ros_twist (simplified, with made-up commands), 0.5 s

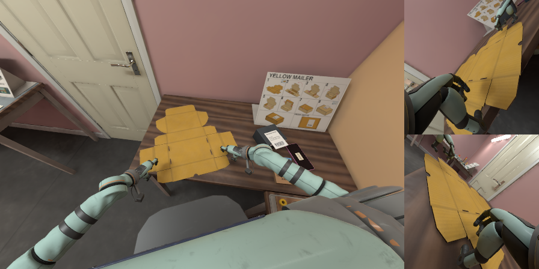R 366 -230 811, 18 16 -97, 76 61 24, 29, tips 13 11 91, 13 68 91, 5 36 62. L 365 141 832, 19 -15 -97, -77 59 -24, 29, tips 13 -11 91, 13 -68 91, 5 -37 62. Base. Head -14 52. Camera 87 -19 1453, 56 -15 -81, -24 -97 1

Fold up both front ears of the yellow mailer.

right_twist: {linear: {x: 0.000, y: 0.000, z: -0.021}, angular: {x: 0.00, y: 0.00, z: 0.00}}
right_gripper: {position: 0.029}
right_thumb: {thumb_x: 0.000, thumb_y: 0.000, thumb_z: 0.000}
right_index: {index_x: 0.000, index_y: 0.000, index_z: 0.000}
right_middle: {middle_x: 0.000, middle_y: 0.000, middle_z: 0.000}
left_twist: {linear: {x: -0.003, y: -0.010, z: -0.055}, angular: {x: 0.00, y: 0.00, z: 0.00}}
left_gripper: {position: 0.029}
left_thumb: {thumb_x: 0.000, thumb_y: 0.000, thumb_z: 0.000}
left_index: {index_x: 0.000, index_y: 0.000, index_z: 0.000}
left_middle: {middle_x: 0.000, middle_y: 0.000, middle_z: 0.000}
cmd_vel: {linear: {x: 0.000, y: 0.000}, angular: {z: 0.000}}
head: {pan: 0.00, tilt: 0.00}
